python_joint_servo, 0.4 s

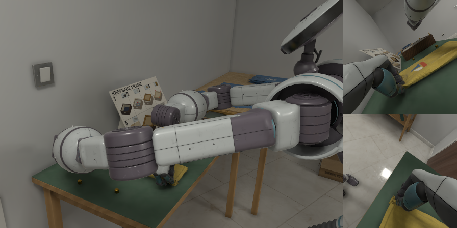R joints 108 -1 -88 97 77 -85 -2, 501 269 32, 7 -46 -88, -16 87 -47, 0, tips 21 50 153, 30 62 155, 8 64 155. L joints -66 122 77 73 164 -60 -100, 790 321 34, 8 -47 -88, -15 87 -47, 0, tips 22 -45 154, 30 -64 155, 6 -64 155. Torso joints 370. Base. Camera -72 1013 637, 58 -74 -34, -78 -62 3
right.servo_j([1.879, -0.018, -1.527, 1.700, 1.346, -1.491, -0.039])
right.gripper.move(0.000)
right.move_thumb(0.021, 0.050, 0.153)
right.move_index(0.030, 0.062, 0.155)
right.move_middle(0.008, 0.064, 0.155)
left.servo_j([-1.154, 2.130, 1.345, 1.266, 2.865, -1.047, -1.742])
left.gripper.move(0.000)
left.move_thumb(0.022, -0.045, 0.154)
left.move_index(0.030, -0.064, 0.155)
left.move_middle(0.006, -0.064, 0.155)
torso.move(0.370)
base.move(0.000, 0.000, 0.000)

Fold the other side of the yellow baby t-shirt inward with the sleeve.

right.gripper.move(0.027)
right.move_thumb(0.021, 0.035, 0.154)
right.move_index(0.030, 0.081, 0.155)
right.move_middle(0.006, 0.081, 0.155)
left.gripper.move(0.029)
left.move_thumb(0.021, -0.033, 0.153)
left.move_index(0.030, -0.084, 0.154)
left.move_middle(0.006, -0.082, 0.155)
